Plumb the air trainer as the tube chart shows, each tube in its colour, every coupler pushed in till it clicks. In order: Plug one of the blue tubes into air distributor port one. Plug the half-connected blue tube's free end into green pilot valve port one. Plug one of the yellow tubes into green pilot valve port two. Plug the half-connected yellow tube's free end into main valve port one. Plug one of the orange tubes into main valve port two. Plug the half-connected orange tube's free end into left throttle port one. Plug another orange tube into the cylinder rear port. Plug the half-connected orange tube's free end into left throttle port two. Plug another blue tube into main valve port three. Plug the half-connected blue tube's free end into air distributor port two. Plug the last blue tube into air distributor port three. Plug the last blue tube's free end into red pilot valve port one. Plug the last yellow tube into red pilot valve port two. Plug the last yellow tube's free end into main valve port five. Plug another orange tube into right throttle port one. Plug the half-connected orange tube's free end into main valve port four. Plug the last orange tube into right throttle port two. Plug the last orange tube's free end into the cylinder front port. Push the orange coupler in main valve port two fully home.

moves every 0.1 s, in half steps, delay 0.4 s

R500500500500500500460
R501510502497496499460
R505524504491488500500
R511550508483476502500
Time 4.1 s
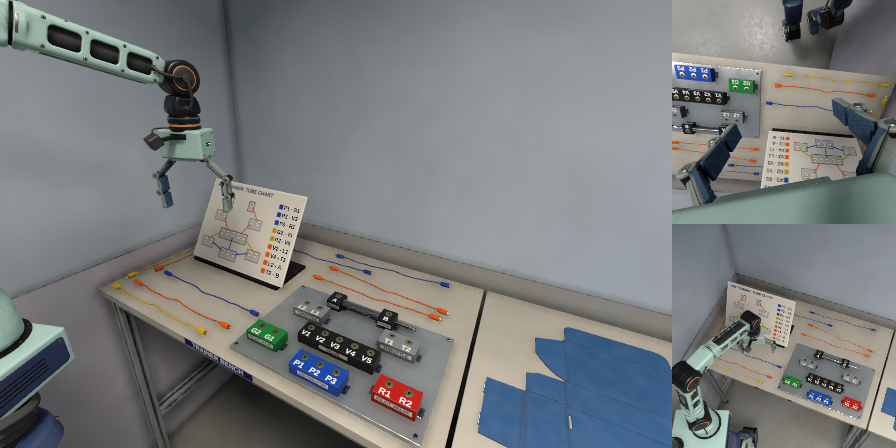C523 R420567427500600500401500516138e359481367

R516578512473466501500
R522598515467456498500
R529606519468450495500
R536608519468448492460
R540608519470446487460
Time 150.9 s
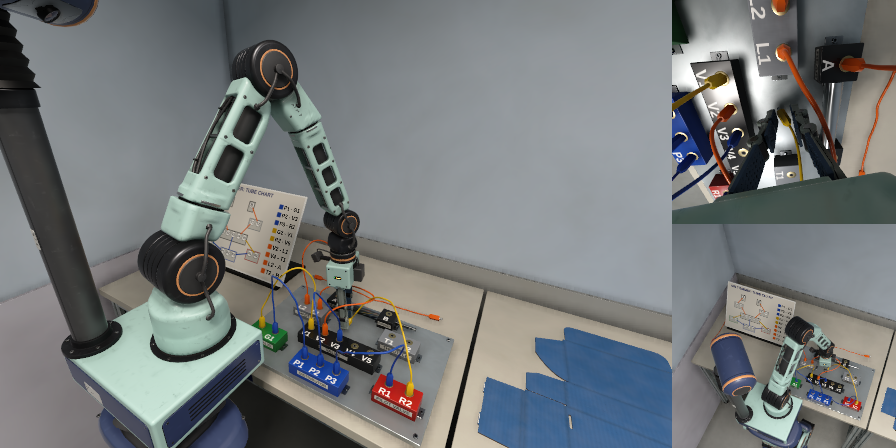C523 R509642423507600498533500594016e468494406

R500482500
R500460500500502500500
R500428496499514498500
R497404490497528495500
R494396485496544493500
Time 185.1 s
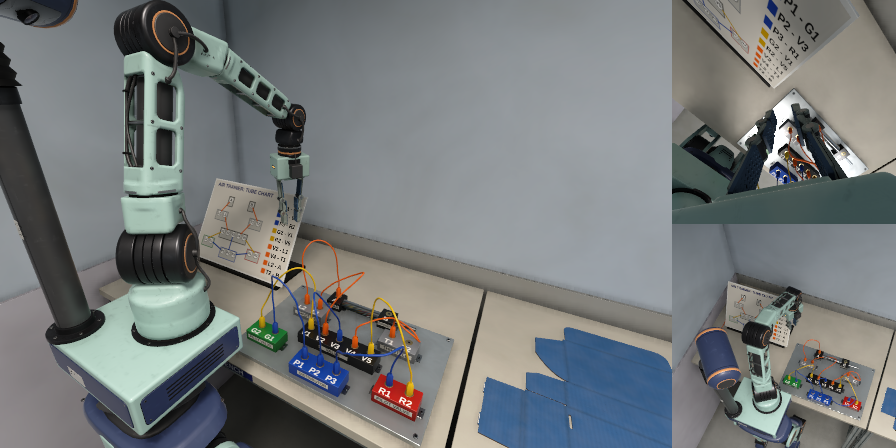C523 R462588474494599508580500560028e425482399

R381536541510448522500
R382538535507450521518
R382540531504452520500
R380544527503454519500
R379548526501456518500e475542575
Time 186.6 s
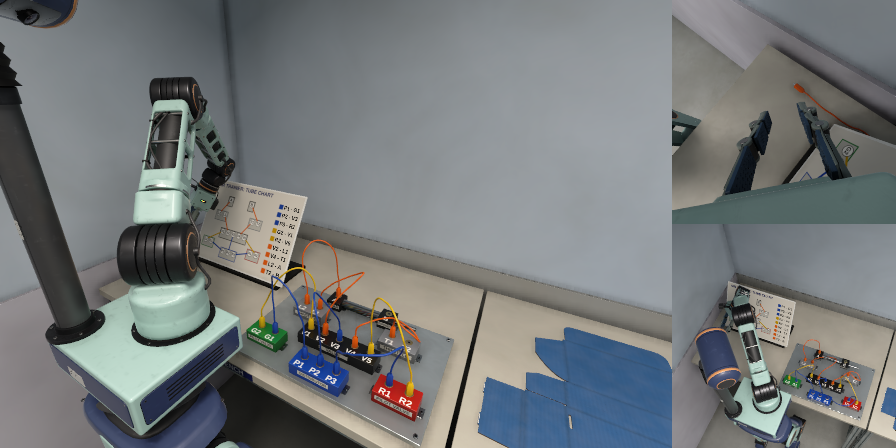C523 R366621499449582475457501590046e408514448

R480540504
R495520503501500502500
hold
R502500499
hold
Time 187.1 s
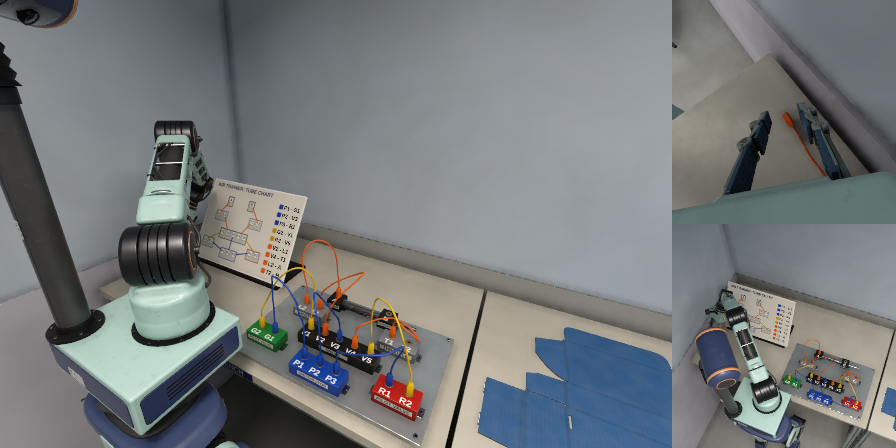C523 R347637502452579461438501578046e401534458

R500500500502500499482
R502504499502504499500
R504510498500506500500
R504520500500508500500
R504530498500508500500
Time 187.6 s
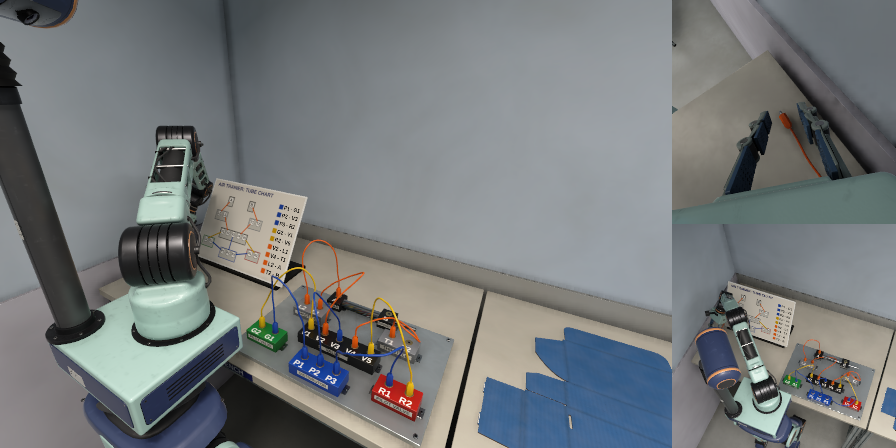C523 R347639502451579462438500579046e401534458

R501534497
R500532500500502500500
R500524500
R500514500500500500479
R500506500
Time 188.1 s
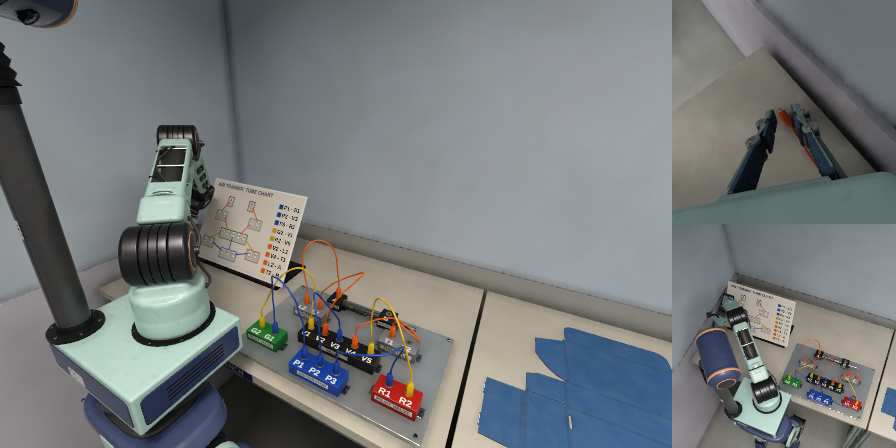C523 R348644501450579465443500582028e401535459

hold
hold
hold
hold
hold
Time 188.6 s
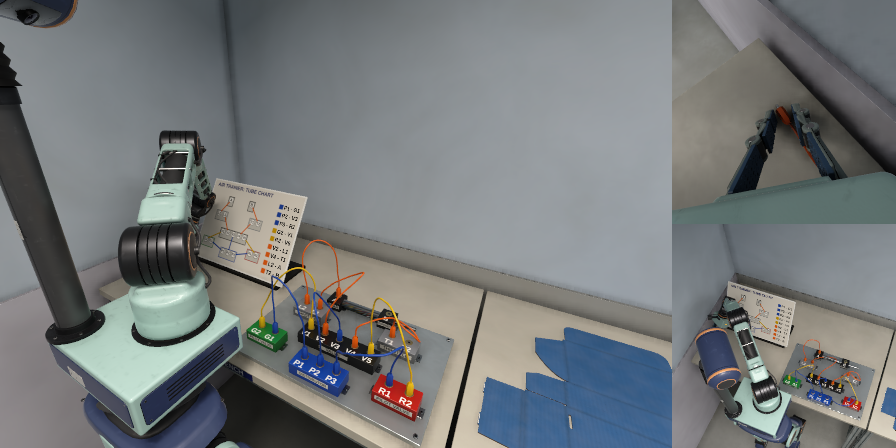C523 R347648501449579465443500582028e401538460

R500504500
hold
hold
R500500500
R500484500
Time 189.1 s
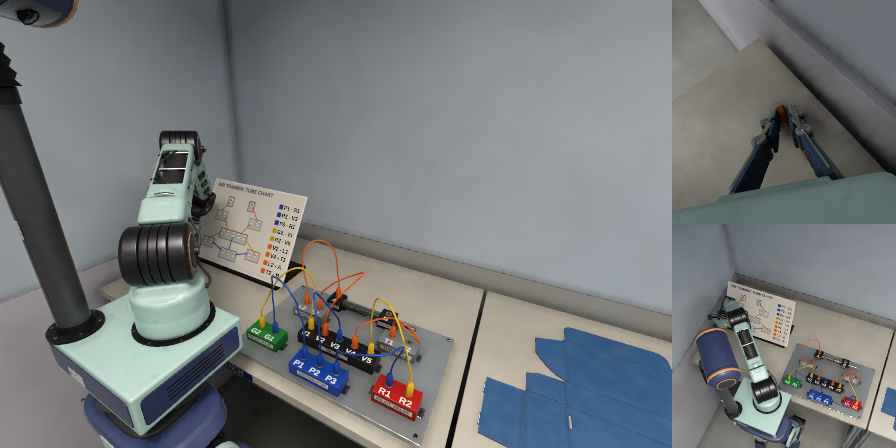C523 R348648501449579465443500582014e401538460

R502462499502500499500
R515434498503500496500e497446474
R531418499505500493500
R553408496507500487500
R574404493511500483500
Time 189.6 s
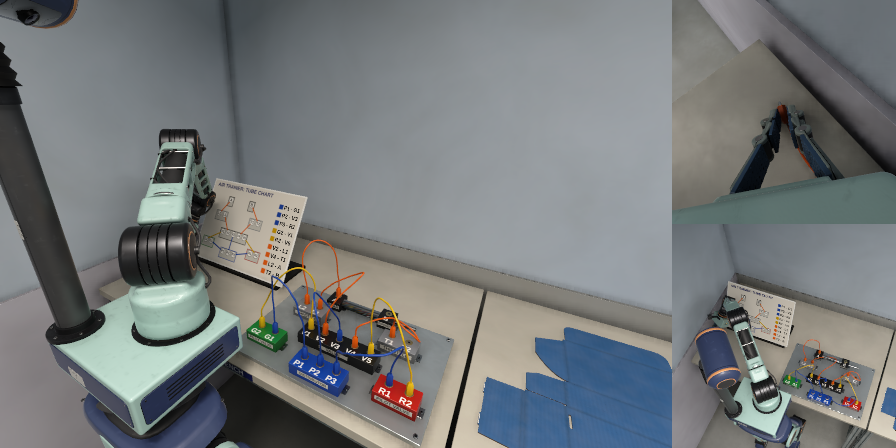C523 R348644501449579466443499582013e402534458

R586400494512498480500
R587402496512498480500
R588404497512498480500
R591408495512498480500
R598412496512498480500
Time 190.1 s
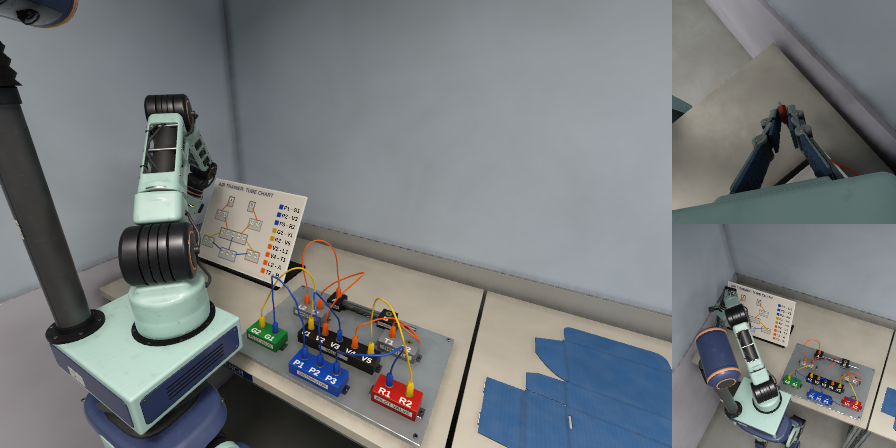C523 R364619500459588474443499582013e404512445

R603422496510496481500
R612430500510492481500
R617438501511490483500
R617448501510490485500
R624454500510490485500
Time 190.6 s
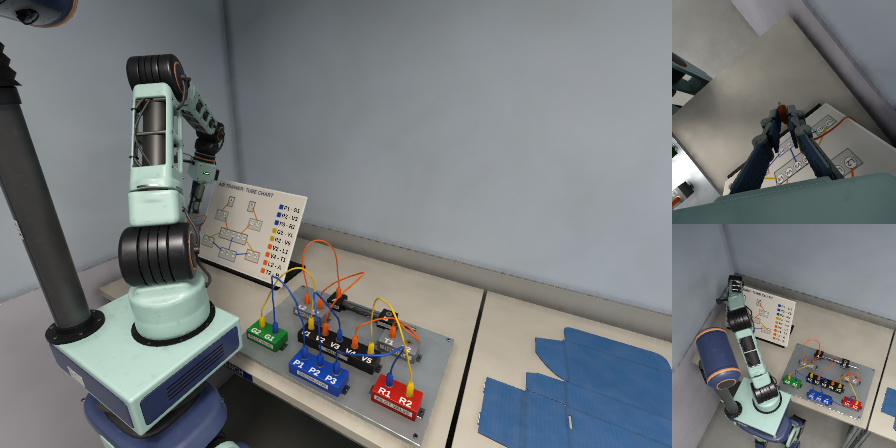C523 R389595499476596484442499581013e410495428

R626462501510488485500
R625466504510486485500
R624472505509486488500
R625476504509486488500
R631478505510486490500
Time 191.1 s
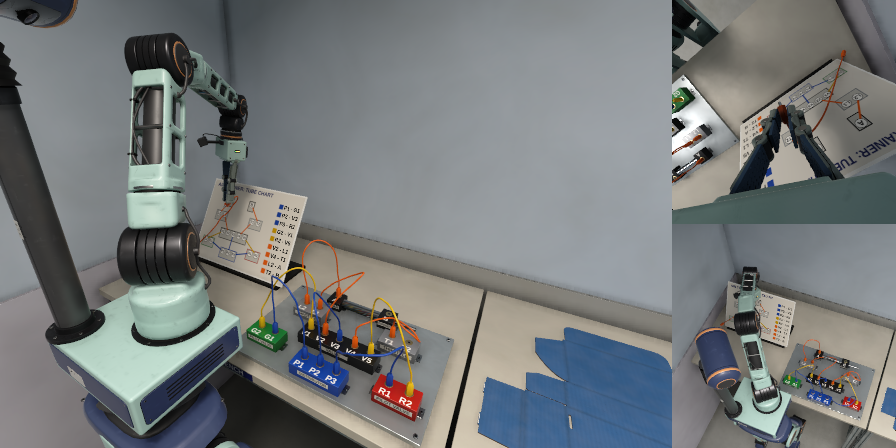C523 R422581499490599493434499575013e418489419

R629480506510484490500e524502503
R628486505509484491500e524506507
R626490506509484491500
R628490505510484492500
R628492505511484491500
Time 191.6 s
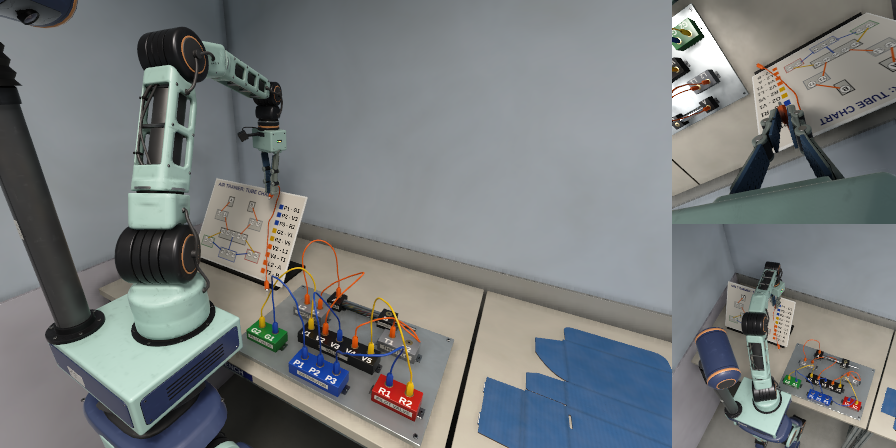C523 R457574500500600502424499565013e426489418

R628494505511482491500
R628498500510482492500
R629500497512482493500
R630502492514480492500
R628504484514478492500
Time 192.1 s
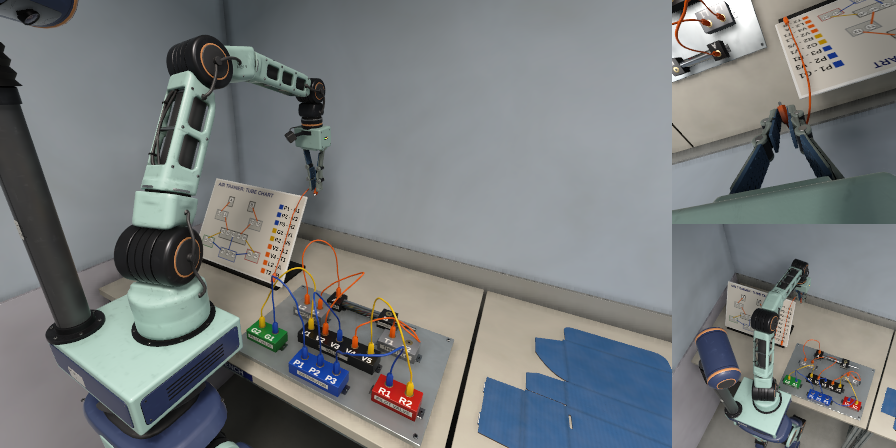C523 R493571501506599511414500551013e438492422

R626508476515476494500
R620514466517474493500
R618520453519474494500
R608526438522472495500
R595534427522470495500
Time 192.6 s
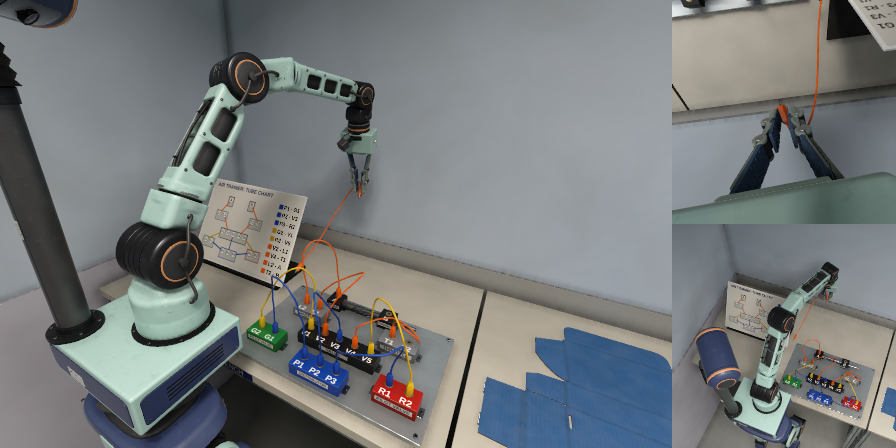C523 R528573497507597523406499533013e456499423

R578542409523470496500e559512442
R554546399522470499500
R534550392522472499500
R516554388521474500500
R499556386519474501500
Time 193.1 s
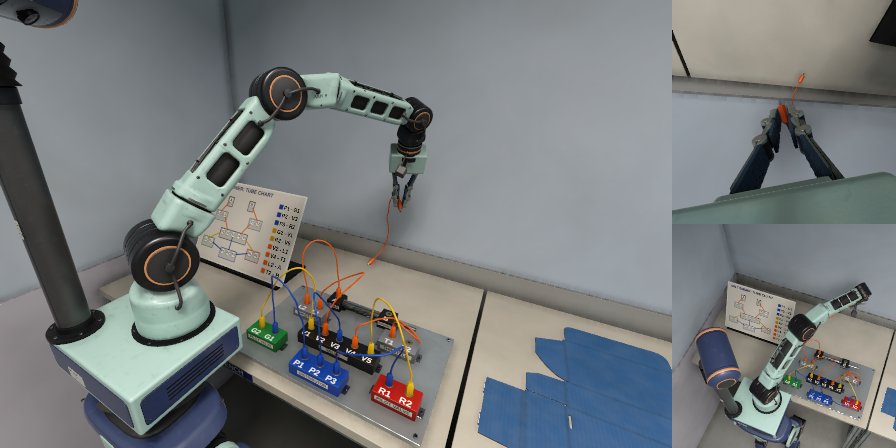C523 R555581479502590543400499506013e475504411

R489556385517474502500
R484556388516476505500
R481558387516476505500
R480562385516478505500
R482562389516478507500
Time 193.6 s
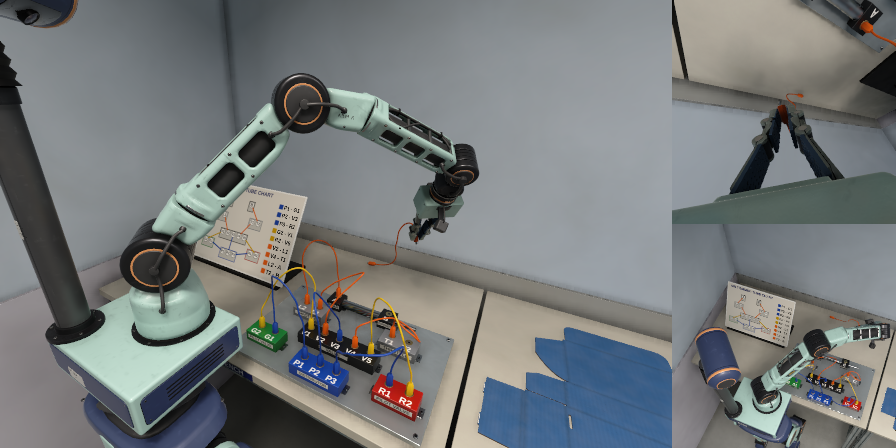C523 R559596448489580559402500481013e486507391

R482566389514478508500
R484568392514478508500e546574447
R484572401513480507500
R486572421510484506500
R490560448506490503500
